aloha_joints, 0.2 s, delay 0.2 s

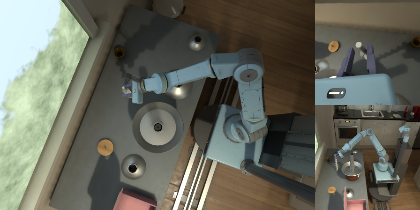R joints 45 37 59 106 48 -10 105, 691 24 1001, 82 30 -49, 34 -94 0, 30. Torso joints 412. Base. Camera 492 143 1950, 3 -10 -99, -94 -33 0
[0.780, 0.645, 1.031, 1.848, 0.830, -0.166, 1.836, 0.42, 0.412, 0.000, 0.000, 0.000]

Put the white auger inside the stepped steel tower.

[0.744, 0.579, 0.958, 1.812, 0.857, -0.074, 1.816, 0.42, 0.412, 0.000, 0.000, 0.000]
